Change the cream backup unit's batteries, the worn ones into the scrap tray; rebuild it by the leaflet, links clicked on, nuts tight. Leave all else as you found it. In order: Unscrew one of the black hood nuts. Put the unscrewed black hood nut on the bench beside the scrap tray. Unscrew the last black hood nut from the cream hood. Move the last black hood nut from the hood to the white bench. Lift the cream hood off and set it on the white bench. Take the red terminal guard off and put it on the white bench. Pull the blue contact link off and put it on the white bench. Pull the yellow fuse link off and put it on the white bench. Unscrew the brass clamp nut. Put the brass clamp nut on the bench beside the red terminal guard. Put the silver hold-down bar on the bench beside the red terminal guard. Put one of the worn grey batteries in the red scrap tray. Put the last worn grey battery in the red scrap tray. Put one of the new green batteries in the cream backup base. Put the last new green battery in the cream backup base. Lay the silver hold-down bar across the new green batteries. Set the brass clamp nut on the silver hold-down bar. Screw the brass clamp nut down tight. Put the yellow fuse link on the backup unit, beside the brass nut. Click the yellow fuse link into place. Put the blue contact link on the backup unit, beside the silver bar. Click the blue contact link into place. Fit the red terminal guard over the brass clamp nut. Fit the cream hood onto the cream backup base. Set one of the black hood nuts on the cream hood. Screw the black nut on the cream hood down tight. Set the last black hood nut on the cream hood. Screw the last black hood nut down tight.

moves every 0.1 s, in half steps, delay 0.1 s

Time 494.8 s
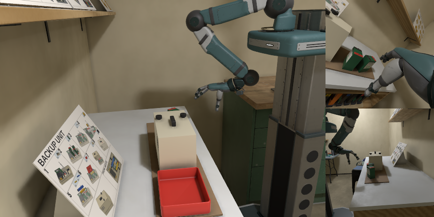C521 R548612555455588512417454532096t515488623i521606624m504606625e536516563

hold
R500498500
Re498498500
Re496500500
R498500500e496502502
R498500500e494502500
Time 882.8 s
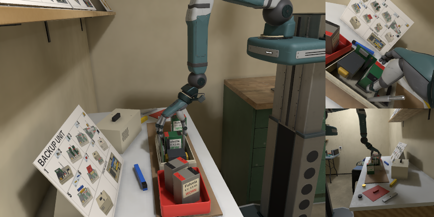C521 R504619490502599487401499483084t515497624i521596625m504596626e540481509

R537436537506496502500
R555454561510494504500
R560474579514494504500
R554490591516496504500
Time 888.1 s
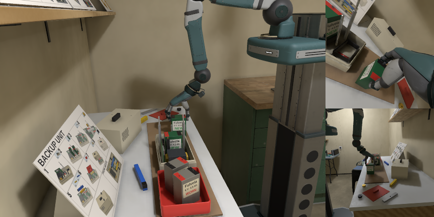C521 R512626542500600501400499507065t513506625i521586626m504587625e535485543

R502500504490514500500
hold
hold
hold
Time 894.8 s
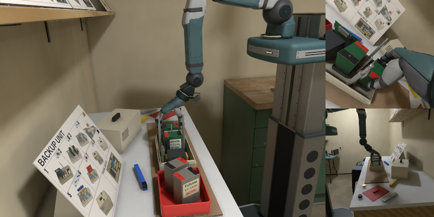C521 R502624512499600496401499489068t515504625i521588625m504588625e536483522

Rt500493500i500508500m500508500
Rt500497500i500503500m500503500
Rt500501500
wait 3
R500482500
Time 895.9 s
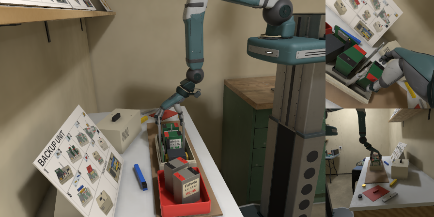C521 R502618512499600495401499489084t515497625i521596626m504596626e538478523

R500492500
hold
hold
Rm500499500
Rt500498500i498503500m500484497
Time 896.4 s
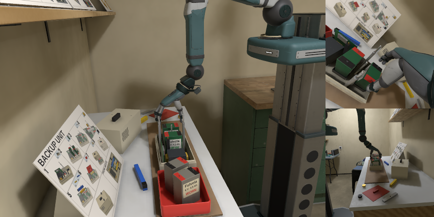C521 R502615512499600495401499489084t515497625i521596626m504596626e539475523

Rt500494499i496506499m501460481
Rt500492499i495508499m502454463
Rt500493498i496506498m502469458
Rm501487472
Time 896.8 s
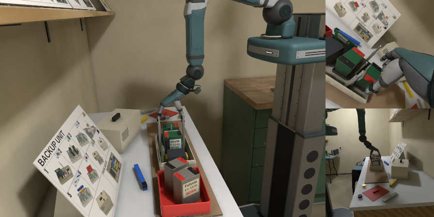C521 R502615512499600495401499489071t515490624i517603624m505551598e539475523

hold
Rt500499500m500498493
hold
hold
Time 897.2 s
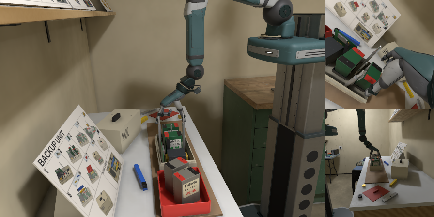C521 R502615512499600495401499489072t515488623i515605624m506544576e539475523

hold
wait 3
R500482502
R498468508500502500500t500510502i500490502
R491468538498510500500t500517502i500482502
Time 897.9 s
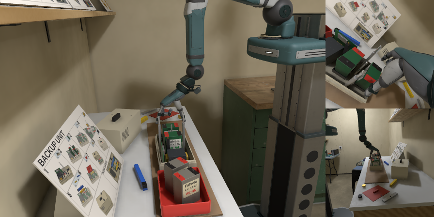C521 R502614512499600495401499489071t515488623i515605623m506543574e539474523

R483482570498520500500t500515501i500483501
R476502595498526500500t500510500i500488500
R474518605498528500500t500509499i500488500
R474526611498530500500t500511500i500488500
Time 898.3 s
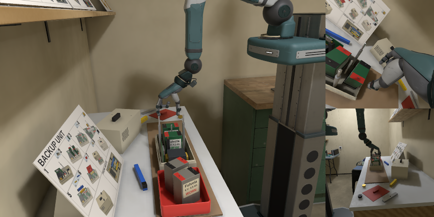C521 R499610524499600494400499501045t515505625i515586625m506543574e540471531

R472528613498530500500t500511500i500488500
R474528615498530500500t500511500i500495500
R474528615498528500500t500509500i500495500
R474528615498526502500t500499500
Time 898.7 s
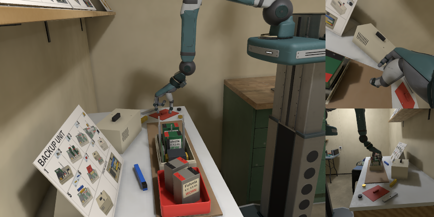C521 R493616545498600493402499522026t515517625i515573625m506543574e538477545

R474528615498526502500t501509498i501485497m500500498
R476528615498526500500t500503499i500497499m500501500
R474528615498524500500t501516497i501488497m500500498
R476528613498522502500t500500501i499505502m500500501
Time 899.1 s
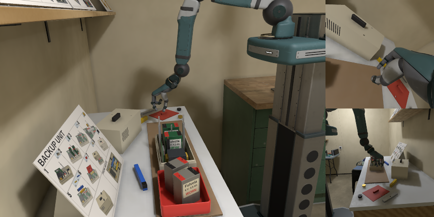C521 R488622568496600491408500540014t515525624i516563624m506543573e538484559

R476528613500522502500t500506499i500495499m500500499
R476528613498522502500t499494501i499507501m500500502
R476528613498522502500
R476528613498520502500t500495501
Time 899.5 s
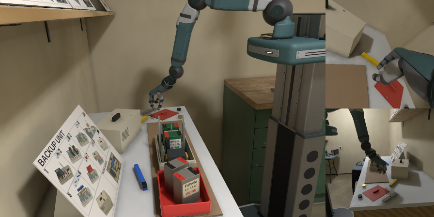C521 R482628590494599490416500554008t515530623i516563624m506543573e540493570

R476528613500518502500
R476528611500518502500
R476528611498518502500
R478528606498518502500
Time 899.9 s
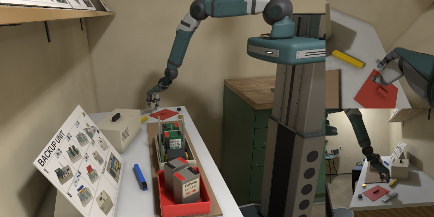C521 R477634612492599490424500565016t515525624i515568625m506543575e543505580

R480524598500514502500
R484518574500510502500
R489512550500508502500
R495506526
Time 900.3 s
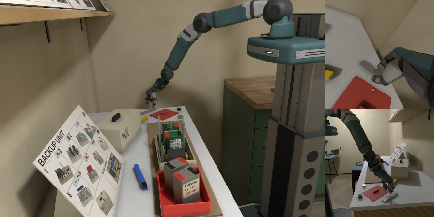C521 R472639631490599489431501572016t515524624i515568625m506543575e547520585

hold
hold
hold
hold
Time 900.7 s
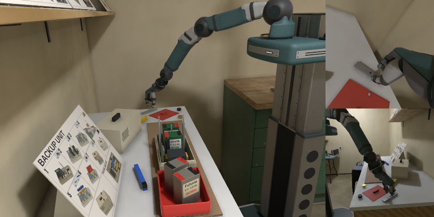C521 R472640635489599490432501574016t515524624i515568625m506543575e548524586

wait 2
R502516500
R502530500502500502500
R502540498
R500534500
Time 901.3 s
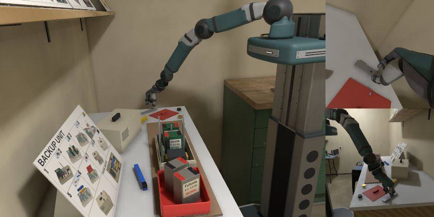C521 R472643635489599490432500574016t515524624i515568625m506543575e549527586

R500522500
hold
hold
R500502500
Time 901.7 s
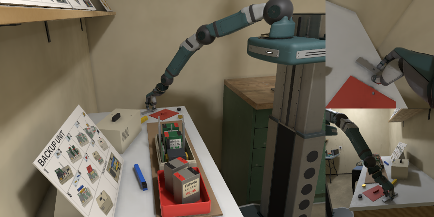C521 R472647635489599490432499573017t515524624i515568625m506543575e550533585

Rt500505500i500497500
R500500500
hold
Rt500505500i500497500
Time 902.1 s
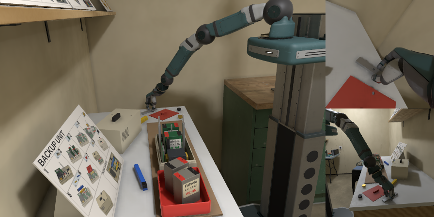C521 R472647635489599490432499573012t515528624i515566625m506543575e550533585

hold
Rt500504500i500497500
Rt500504500i500497500
Rt499500500i500497500
Rt500503499i500498500m500500499
Rt500508497i501494498m500500497
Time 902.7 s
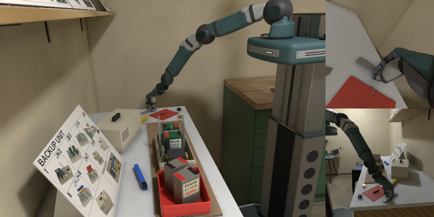C521 R472647635489599490432499573008t515530625i515563625m506543575e550532585

Rt501512496i501490497
Rm500500497
Rt501511497m500500497
Ri502490497m500500497
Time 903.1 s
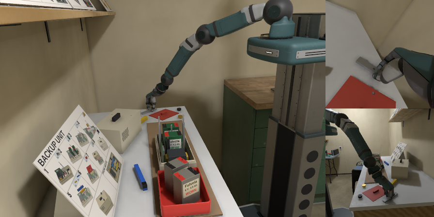C521 R472647635489599490432499573005t515533624i515563625m506543571e550533585

Rm500500497
hold
Rm500500497
R500498500
R500480500m500500497
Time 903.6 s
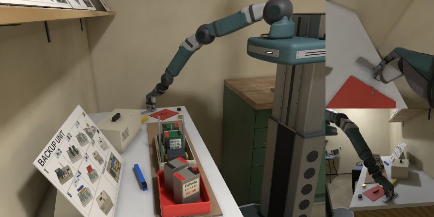C521 R472647635489599490432499573006t516533624i516563625m506544567e550533585

R500460496
R503434476502496502500m500501498
R513424448502494502500
R520426420502490502500
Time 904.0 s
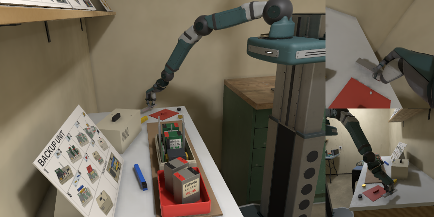C521 R472638632488599491431498572006t516533624i516563625m506544564e548522586

R524442401502486500500
R526456389502484500500
R526466385502484502500
R525472381502482502500
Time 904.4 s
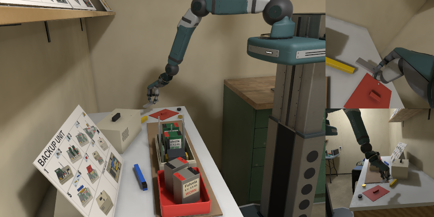C521 R478626612487599492425495566006t515533624i516563625m506545564e544500581

R525474379502480502500
R525474379502480502500
R525474381502480502500
R525474381500480502500
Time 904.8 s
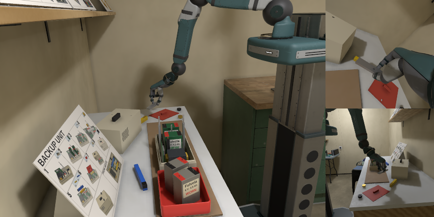C521 R483621589486599493417492555006t515533624i516563625m506545564e541488571

R525474379500478502500
R525474379502476502500
R527474379502476502500
R527474379502474502500
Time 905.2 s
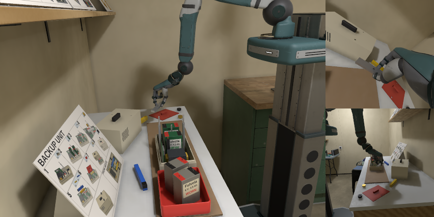C521 R489615566485599492409490541006t515533624i516563625m506545564e539480559

R525474381500474504500
R525474381500474504500
R525474379500472504500
R527474379500472502500
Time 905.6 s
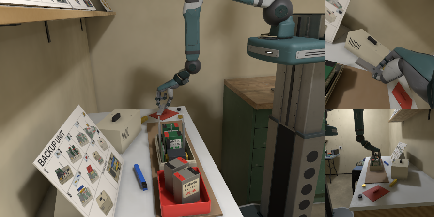C521 R495610543484598491404487524006t515533624i516563625m506545564e539475546

R527474379500470502500
R527476381500470504500
R528480383500470504500
R526498393500474502500
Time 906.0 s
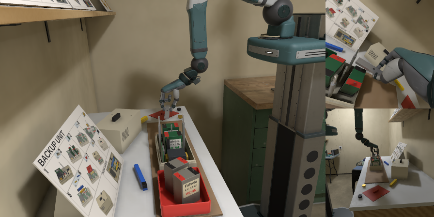C521 R500604520484598488401485504006t515533624i516563625m506545564e541470531

R518516412500478502500
R511532446498488502500
R506536478
R502526494
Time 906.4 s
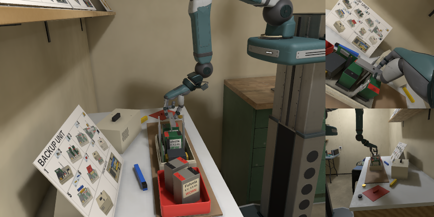C521 R504608505485598486402483491006t515533624i516563625m506545564e541472519

R500510498500500500500
hold
hold
hold
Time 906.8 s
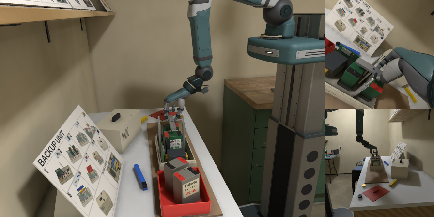C521 R504610505485598486402483491006t515533624i516563625m506545564e540476518

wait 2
R498502500500500498500t502510498i501489497m500501499
R496504502500502494500
R496508502500504492500
R496510502
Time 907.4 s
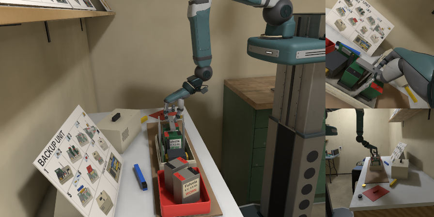C521 R503611505486598486401485491007t516532624i515562625m506545563e540476519

R498510500
R500510500500500500500
R500510500
R500512500
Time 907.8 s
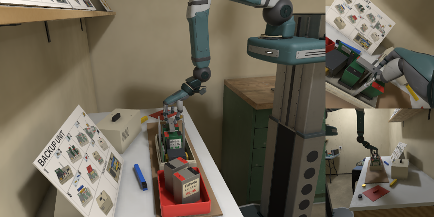C521 R503613505488598486401487492007t516532625i515562625m506545563e539477519

R500512500
R500510500
R500508500
R500510500
